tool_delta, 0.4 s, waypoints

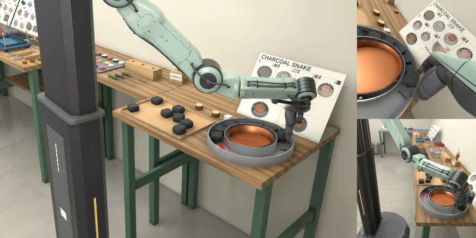R 454 759 1502, -1 100 1, 19 -1 98, 27, tips 20 25 149, 19 87 150, 8 54 75, -13 52 67. Base. Camera 836, 1 43 90, 100 -3 0

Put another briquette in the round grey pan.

R497497510501499501485t501512498i502487498m500499500r500500500 B500500500
